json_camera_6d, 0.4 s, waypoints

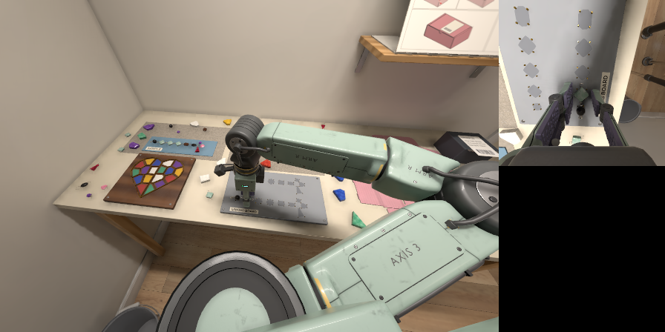R -7 98 553, 0 66 75, -8 75 -66, 32. Base. Head -11 49. Camera 1292, 0 -66 -75
{"arm": {"position": [-0.007, 0.098, 0.553], "rotation": [0.996, 0.062, -0.057, -0.084, 0.749, -0.657], "gripper": 0.032}, "base": [0.000, 0.000, 0.000], "head": [-0.198, 0.847]}

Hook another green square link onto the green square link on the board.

{"arm": {"position": [-0.007, 0.093, 0.546], "rotation": [0.996, 0.061, -0.058, -0.084, 0.749, -0.657], "gripper": 0.031}, "base": [0.000, 0.000, 0.000], "head": [-0.181, 0.843]}
